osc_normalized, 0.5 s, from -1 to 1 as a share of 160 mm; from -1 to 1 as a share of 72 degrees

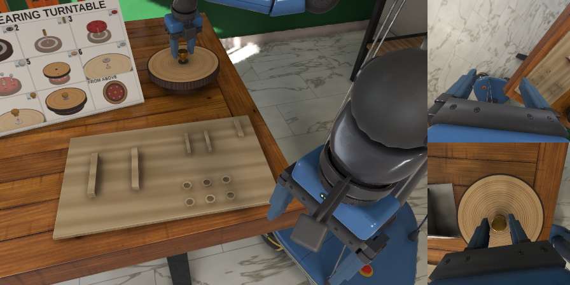R 359 -524 99, -2 -26 -97, -100 8 0, 42. L 553 158 211, 10 -9 -99, 9 -99 10, 94. Base. Camera 760 265 584, -38 -60 -70, -84 55 -1

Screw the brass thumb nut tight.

[0.002, 0.004, -0.004, 0.191, -0.013, 0.001, 0.11, 0.000, 0.000, 0.000, 0.000, 0.000, 0.000, -1.00, 0.000, 0.000, 0.000]
